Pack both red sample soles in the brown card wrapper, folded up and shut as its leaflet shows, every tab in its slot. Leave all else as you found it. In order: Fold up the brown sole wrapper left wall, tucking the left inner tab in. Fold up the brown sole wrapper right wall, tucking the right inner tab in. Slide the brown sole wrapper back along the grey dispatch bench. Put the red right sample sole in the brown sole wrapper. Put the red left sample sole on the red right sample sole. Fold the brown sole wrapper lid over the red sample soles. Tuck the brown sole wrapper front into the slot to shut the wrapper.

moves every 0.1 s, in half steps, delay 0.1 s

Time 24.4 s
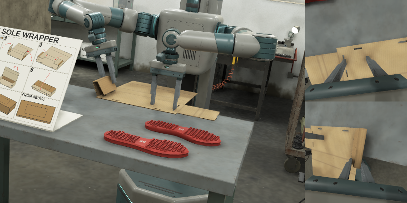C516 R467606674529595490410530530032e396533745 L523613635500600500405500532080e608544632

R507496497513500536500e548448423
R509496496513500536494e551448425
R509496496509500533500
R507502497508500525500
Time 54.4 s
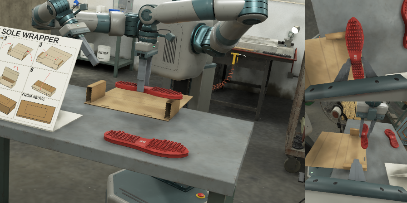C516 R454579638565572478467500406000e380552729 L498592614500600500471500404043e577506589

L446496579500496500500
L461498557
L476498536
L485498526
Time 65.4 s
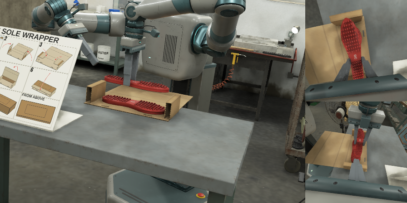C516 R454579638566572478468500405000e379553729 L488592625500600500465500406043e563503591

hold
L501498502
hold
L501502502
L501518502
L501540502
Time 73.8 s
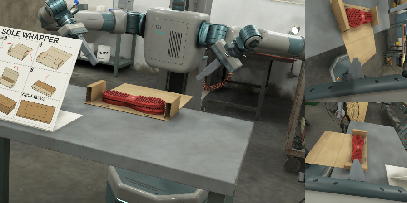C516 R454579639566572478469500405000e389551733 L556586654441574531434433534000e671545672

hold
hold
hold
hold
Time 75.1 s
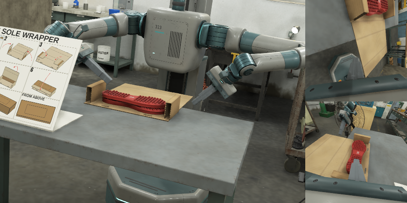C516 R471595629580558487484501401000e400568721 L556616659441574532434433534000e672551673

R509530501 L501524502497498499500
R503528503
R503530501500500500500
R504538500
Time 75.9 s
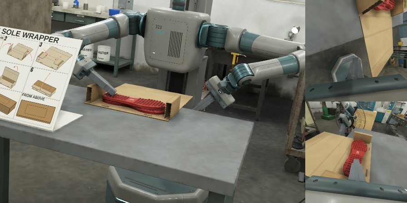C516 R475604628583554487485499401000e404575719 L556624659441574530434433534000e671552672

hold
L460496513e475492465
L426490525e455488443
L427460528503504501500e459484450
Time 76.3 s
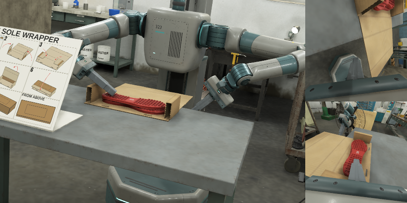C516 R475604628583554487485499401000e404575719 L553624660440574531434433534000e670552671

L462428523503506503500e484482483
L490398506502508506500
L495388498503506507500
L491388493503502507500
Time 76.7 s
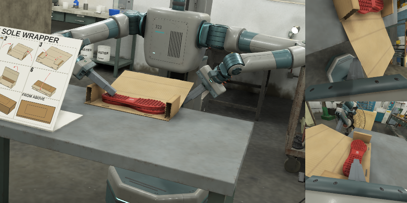C516 R475604627583554487485499401000e404575719 L546609663440573534437431536000e666548666

L488390488503494507500
L485392480502490506500
L486394471502488506500
L481398460502488504500e486470488
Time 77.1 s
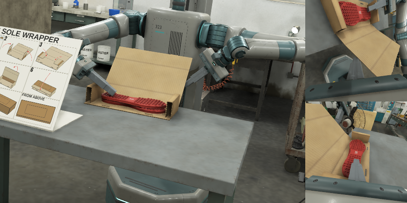C516 R475604627583554487485499401000e404575719 L544593660437571532437429532000e666546667

L478404453501490502500e482464482
L474408444501490502500
L473412435501490502500
L473418429500490500500
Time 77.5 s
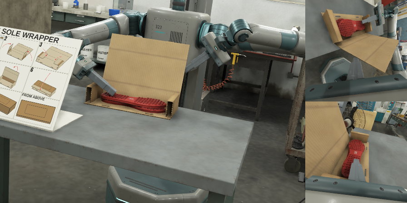C516 R475604627583554487485499401000e404575719 L541577652434570529436428528000e664540665

L471422425499490498500
L469424422499492498500
L469424420497492499500e448456463
L468430418497492497500
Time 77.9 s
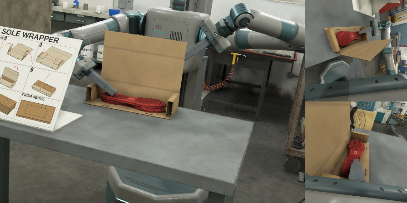C516 R475604627583554487485499401000e404575719 L536563639434570526434429524000e657534659

L469438415497492497500
L466460413498496494500
L461484408498498494500
L458510405497498493500e420480453
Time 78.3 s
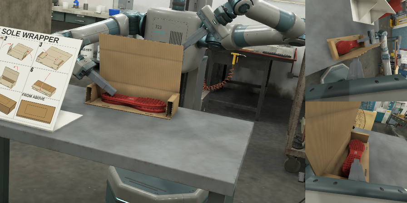C516 R475604628583554487485499401000e404575719 L531554624435572523431431523000e646527652

L456528406497498493500e424490458
L458544409495498493500e425496460
L462552419495498493500e431504464
L473542446
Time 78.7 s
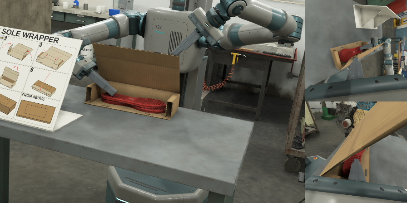C516 R475604627583554487485499401000e403575719 L523559606438576522428435524000e630525643

L485524474
hold
hold
hold
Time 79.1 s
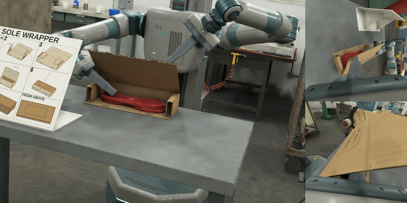C516 R475604627583554487485499401000e403575719 L521562603439576521427436524000e627525642

R494506507502494506500 L497500499499494498500
R484486509502490506500 L497500499499490498500
R454462498502496506500 L497502497499490498500
R418438486501510508500 L497504497
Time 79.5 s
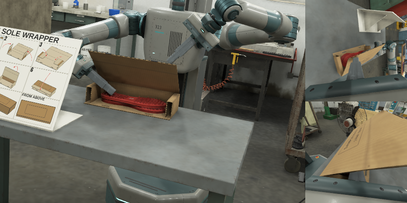C516 R474603628583555491489500401000e404574719 L521563602439577518426436521000e628525642

R392422480501522513500 L498508494
R384420486503530518500 L496516491499500498500
R386426502505532522500e453422539 L492528482
R393430519505530522500e450424547 L491542473498500496500
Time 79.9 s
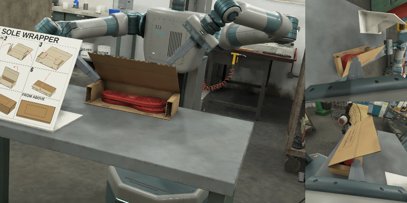C516 R456590625576562481476500403000e399564721 L520564601439577517425437521000e628525642

R417438528506520519500 L489560468498500494500
R450446530505510517500 L488574466497500493500
R498456520506500515500 L488588466499500492500
R539464510504496514500 L490596465500500494500e461532479
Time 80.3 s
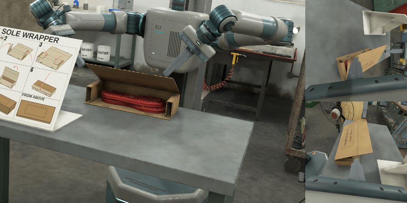C516 R443580629566571475465500406000e392552729 L519575595441579516424439521000e623528640

R580478505498492516500 L491594469500500494500
R604494506489492520500 L493586473498500494500
R618506507485492521500 L495556483
R620510508482492520515 L497528493
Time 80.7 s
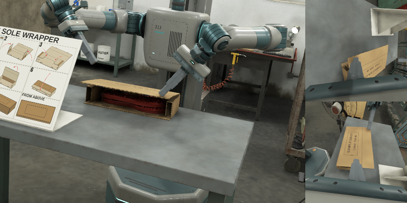C516 R456577630559577476469494405000e394546726 L517591589444581516422442522000e618534637

R622510505485494517500
R623512503488496514538
R621514499
R623514498497498503527
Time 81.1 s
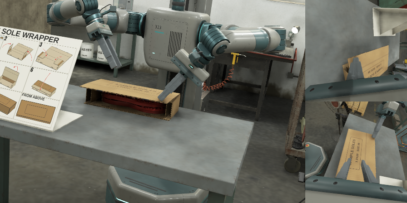C516 R477579630552581471473483405041e398544721 L517593588444582516421442522000e617536636

R625516498e557492446
R624516496499498498525
R624518496499500498500
R621520495499500498507
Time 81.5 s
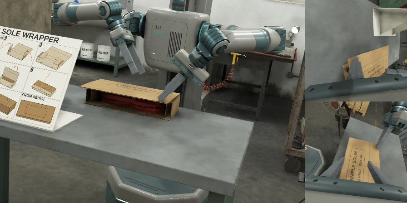C516 R499582629551581471474483405093e407542712 L517593588444582516421442522000e617536636

R618526492
R611532486
R583530487
R551522492
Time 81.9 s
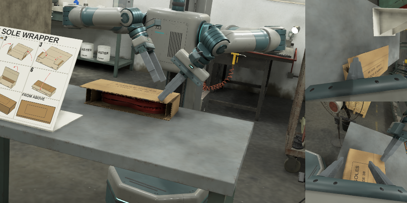C516 R520587626551581472474483405100e420542703 L517593588444582516421442522000e617536636

R520508496
hold
hold
R499498503
hold
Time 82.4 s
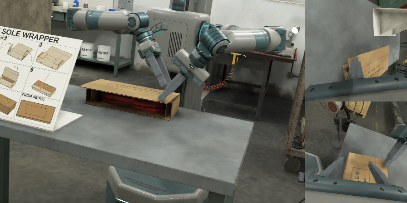C516 R524589625552581471474483405100e425544699 L517593588445582516421442522000e617536636

hold
hold
hold
R497498503
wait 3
R511516491500502500500
R523532482500504500500 L497500503502500499500
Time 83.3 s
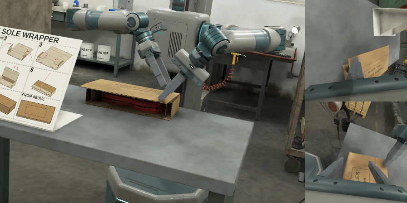C516 R524590625552581471474483405100e425544699 L517593588445582516421442522000e617536636

R524540479 L490504502509502496500
R511532485 L480510498517504495500
R500518494 L469514493
L468520492
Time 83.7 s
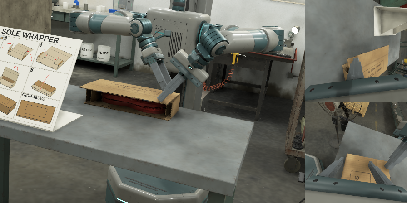C516 R527595622551581471473483405100e428547697 L516594588446582520421443520000e613536635

R498498501498500501500 L479526496502500499500
L492532501
L499538509
L502544516
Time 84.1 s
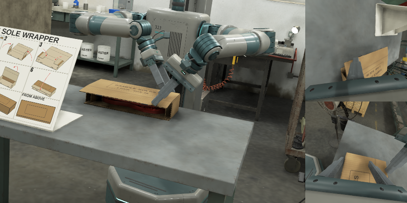C516 R527596621551581470473482405100e428548697 L512598587447581524420443518000e606539633

L505542526
R499496503 L508536536e523510503
L510528546
L512518549
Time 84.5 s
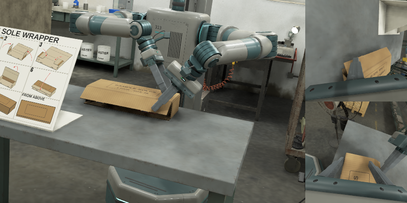C516 R527596621551581470473482405100e428548697 L513604589446581523420442518000e610541634

L513510551
L513500551
L512494549
L511492547
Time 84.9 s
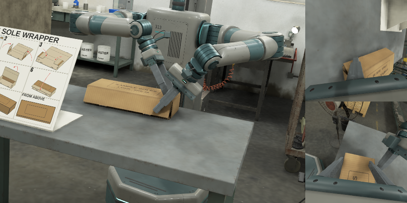C516 R527596622551581472473484405102e428547697 L514606596446582522420443518000e616541635

L511492541
R496500495 L508494534
R493502494 L505498526
R492504490 L503502523
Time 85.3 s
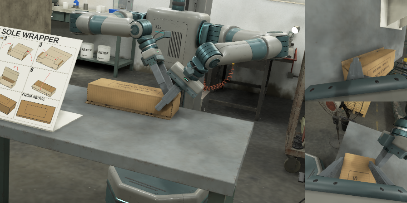C516 R528596623552581472473484405102e428547697 L516606601446582521420443518000e621541637

R491508489 L501506519
R490510487 L500512515
R490512487 L498512512
R490512487 L497512508
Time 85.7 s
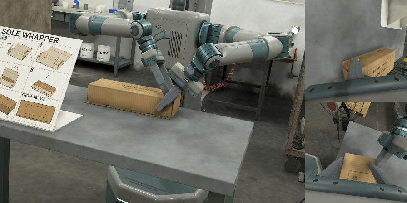C516 R528597623552581472474484405103e428548697 L516607601446582521420443519000e621541637

R491514489 L498508505
R493516488 L497506503
L498504501
hold
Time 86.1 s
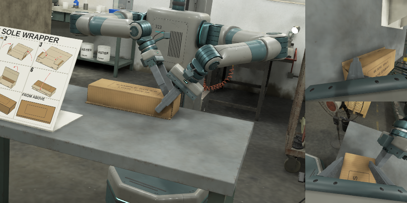C516 R528597623552581473473485405102e428549697 L516608601447582522420443518000e620542636

L498500501
R492510492 L497498497
R492506492 L491492473e470498491
R493502494 L485488454e450496484
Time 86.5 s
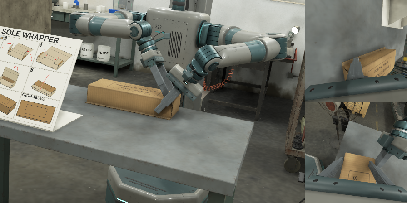C516 R527597622552580471473484405102e428549697 L516608600447582523420443518000e618542636

L486486456
hold
R498500501
hold
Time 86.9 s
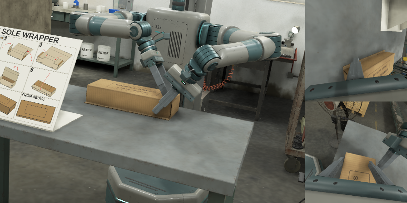C516 R527597621551581470472483405101e428548697 L514607594447581524420443518000e613542634

hold
R483462511 L521468493
R465426521 L541436485
R435406531 L561410479
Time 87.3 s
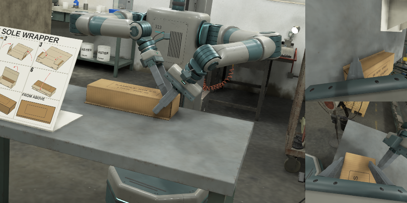C516 R526597621551581470473483405100e428548697 L514606593447582524420443518000e613541635

R412416539 L567406483
R394428538 L573414487
R387434536 L575418488500500500510e530468515
R387434536 L581420492500500500507
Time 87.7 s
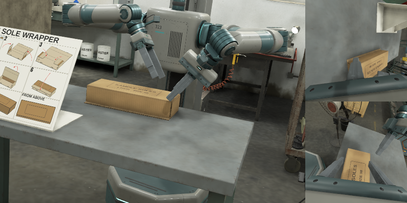C516 R513582627551581470472482406100e417540705 L526591590447581523420443518000e620536637

R390434537 L585418495500500500540
R391434539e439474560 L584418498502500499540
R396438537 L576424496501500497540
R427456526 L551448498499500498540
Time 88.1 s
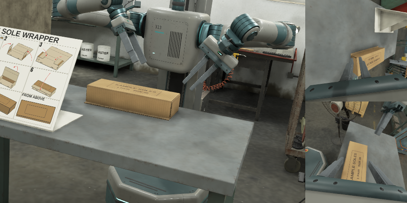C516 R494570633551581470472482406100e404536716 L540577588446581523420442518037e627531641

R462478514 L526472500499500498534
R489494505
L500498500
hold
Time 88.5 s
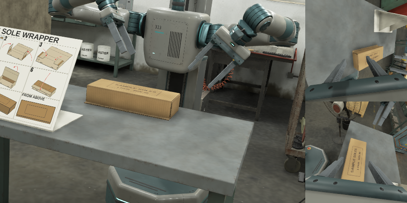C516 R484565636551581470472482406100e400534721 L547570587447582523420443518080e629528642

hold
hold
hold
hold
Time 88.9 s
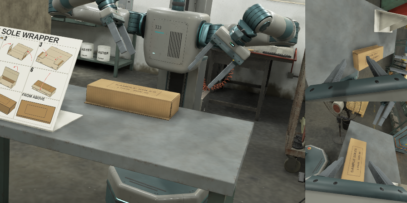C516 R484565636551581470473482405100e400534721 L547570587447582523420443518080e629528642

hold
hold
hold
hold
